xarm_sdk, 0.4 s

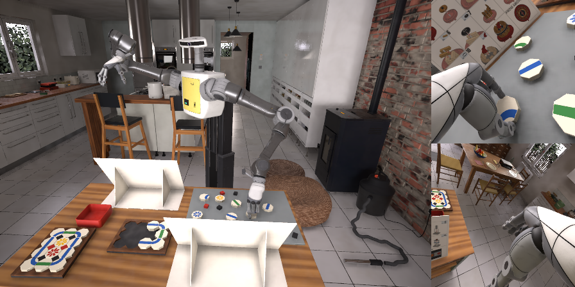R 549 -119 1444, 0 0 -100, 100 0 0, 104, tips 9 -10 133, 25 112 135, 7 113 135, -11 113 131. L 195 660 879, 2 0 -100, -82 -57 -2, 31, tips 13 -17 134, 16 -81 135, 7 -47 79, -11 -44 70. Base. Camera 893 1291 1609, -56 -74 -37, -80 60 1
right.set_servo_cartesian([549.2, -119.2, 1444.3, -179.9, 0.1, 90.0])
right.set_gripper_position(850)
right.move_thumb(8.8, -10.0, 133.1)
right.move_index(24.9, 112.2, 134.9)
right.move_middle(6.5, 112.7, 135.3)
right.move_ring(-11.4, 113.1, 131.4)
left.set_servo_cartesian([195.4, 660.3, 878.6, -179.1, -0.3, -55.4])
left.set_gripper_position(257)
left.move_thumb(13.1, -16.8, 133.8)
left.move_index(16.3, -81.5, 135.1)
left.move_middle(6.9, -47.3, 79.0)
left.move_ring(-10.7, -43.7, 69.9)
base.move(0.0, 0.0, 0.0)

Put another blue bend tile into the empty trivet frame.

right.set_servo_cartesian([549.0, -119.1, 1444.4, -179.8, 0.1, 90.0])
left.set_servo_cartesian([221.3, 652.0, 910.1, -178.7, -0.4, -56.7])
left.set_gripper_position(131)
left.move_thumb(14.0, -26.2, 132.8)
left.move_index(17.3, -73.0, 134.1)
left.move_middle(6.9, -47.3, 73.4)
left.move_ring(-10.7, -43.7, 65.7)
